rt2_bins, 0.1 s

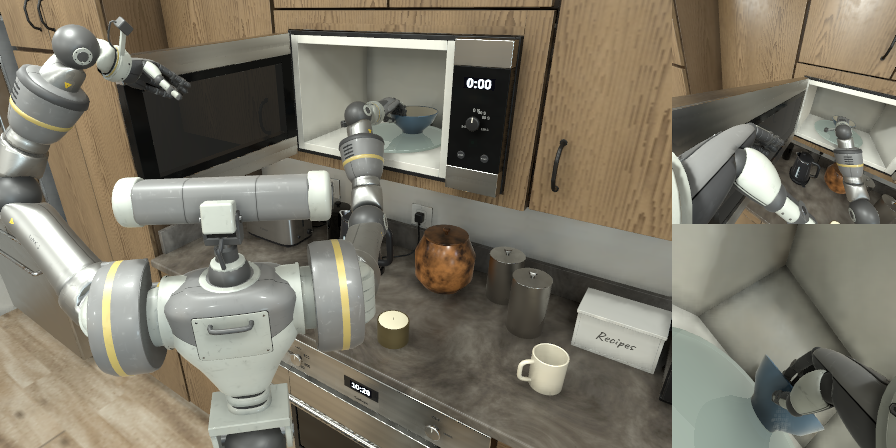R 727 -454 559, 41 -59 -69, 58 -41 70, 0, tips 15 38 103, 17 55 105, 3 45 105, -10 46 103, -23 48 91. L 366 84 746, 0 -77 -63, -100 1 -1, 81, tips 13 10 103, 18 -89 104, 3 -89 105, -11 -90 102, -24 -88 86. Camera -664 -98 930, 89 -11 -45, -14 -99 -4

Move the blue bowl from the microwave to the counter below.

0 128 128 128 128 128 128 255 127 127 130 128 127 128 128 128 128 128 127 127 128 128 128 128 128 128 128 128 128 0 128 128 128 128 128 128 128 128 128 128 128 128 128 128 128
